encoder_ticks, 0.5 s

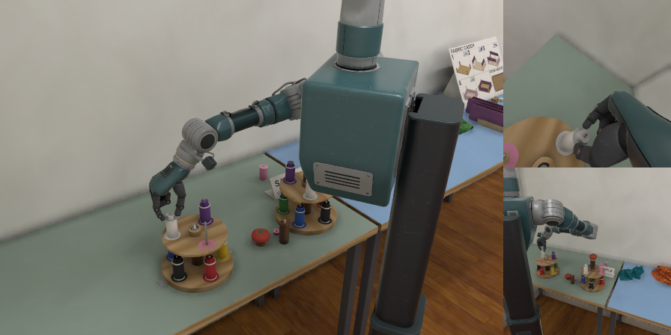R joints 51 41 -73 106 53 -52 12, 495 -13 188, -1 0 -100, 61 79 0, 14, tips 15 26 125, 15 66 126, 7 44 67, -10 42 60, -22 40 54. Torso joints 868. Base. Camera -110 793 885, 36 -79 -50, -91 -41 -1
2630,2517,1213,3258,2653,1460,2180,14,15,26,125,15,66,126,7,44,67,-10,42,60,-22,40,54,868,0,0,2048

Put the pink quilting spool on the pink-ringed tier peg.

2642,2525,1221,3273,2667,1445,2181,24,15,18,125,15,76,126,7,42,72,-10,42,63,-21,39,59,868,0,0,2048
